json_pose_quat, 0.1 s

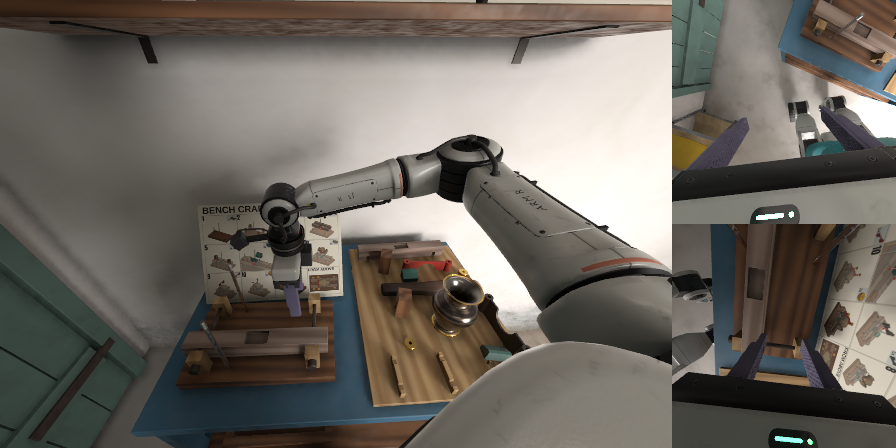R 475 -152 149, 2 -1 -100, 87 -50 2, 60. L 300 230 348, 0 0 -100, 0 -100 0, 128. Base. Head -33 35. Camera 144 -48 600, 68 -45 -58, -54 -84 0
{"right": {"position": [0.475, -0.152, 0.149], "rotation": [0.009, 0.865, 0.501, 0.006], "gripper": 0.060}, "left": {"position": [0.300, 0.230, 0.348], "rotation": [0.001, 1.000, 0.001, 0.000], "gripper": 0.128}, "base": [0.000, 0.000, 0.000], "head": [-0.576, 0.615]}

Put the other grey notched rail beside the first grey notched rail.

{"right": {"position": [0.482, -0.205, 0.147], "rotation": [0.012, 0.865, 0.502, 0.005]}, "left": {"rotation": [0.000, 1.000, 0.001, 0.000]}}
